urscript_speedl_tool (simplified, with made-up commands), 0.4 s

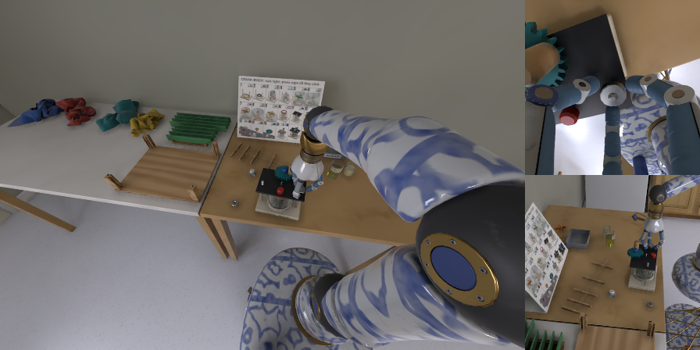R 129 479 337, 0 100 0, 48 1 -88, 33, tips 0 -24 147, 22 12 147, -21 12 147. Base. Camera 624, 0 77 63, 100 0 0

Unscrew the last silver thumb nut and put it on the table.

speedl(in_tool([0.000, 0.000, 0.000, 0.00, 0.00, 0.00]), a=5)
rq_move(235)
set_thumb([0.000, 0.010, -0.004])
set_index([-0.014, -0.007, -0.006])
set_middle([0.013, -0.008, -0.006])
set_base([0.000, 0.000, 0.000])
